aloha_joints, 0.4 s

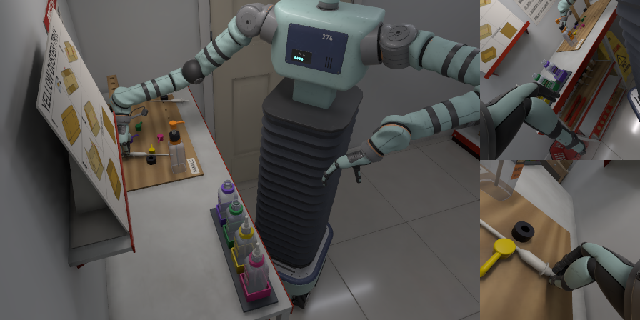R joints 12 42 20 53 91 -79 -46, 407 -565 27, 0 0 -100, 91 42 0, 3, tips 12 29 105, 18 44 106, 4 46 105. L joints 65 85 -90 131 78 -30 13, 337 210 182, 0 0 -100, -50 87 0, 81, tips 13 10 103, 18 -89 104, 3 -90 105. Torso joints 403. Base. Camera 1122 280 879, -68 -35 -65, -47 89 1
[1.137, 1.484, -1.579, 2.281, 1.366, -0.527, 0.234, 1.00, 0.013, 0.010, 0.103, 0.018, -0.089, 0.104, 0.003, -0.090, 0.105, 0.214, 0.735, 0.352, 0.928, 1.583, -1.379, -0.794, 0.04, 0.012, 0.029, 0.105, 0.018, 0.044, 0.106, 0.004, 0.046, 0.105, 0.403, 0.000, 0.000, 0.000]

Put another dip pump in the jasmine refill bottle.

[1.137, 1.484, -1.579, 2.280, 1.367, -0.527, 0.233, 1.00, 0.013, 0.010, 0.103, 0.018, -0.089, 0.104, 0.003, -0.090, 0.105, 0.223, 0.743, 0.340, 0.960, 1.580, -1.395, -0.744, 0.00, 0.014, 0.043, 0.100, 0.017, 0.034, 0.102, 0.004, 0.043, 0.104, 0.403, 0.000, 0.000, 0.000]
